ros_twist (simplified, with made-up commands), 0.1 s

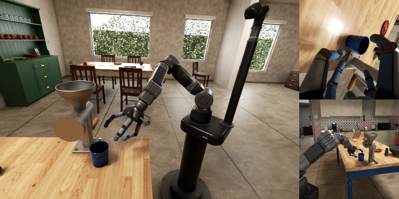R 634 -127 100, 65 -14 -75, 38 -80 47, 84, tips 0 -24 146, 76 0 146, 0 76 146, -24 0 147. Camera 946 309 498, -70 -60 -39, -67 74 5

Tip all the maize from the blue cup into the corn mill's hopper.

twist: {linear: {x: 0.077, y: -0.026, z: -0.090}, angular: {x: 0.00, y: -0.12, z: -0.03}}
gripper: {position: 0.084}
thumb: {thumb_x: 0.000, thumb_y: 0.000, thumb_z: 0.000}
index: {index_x: 0.000, index_y: 0.000, index_z: 0.000}
middle: {middle_x: 0.000, middle_y: 0.000, middle_z: 0.000}
ring: {ring_x: 0.000, ring_y: 0.000, ring_z: 0.000}
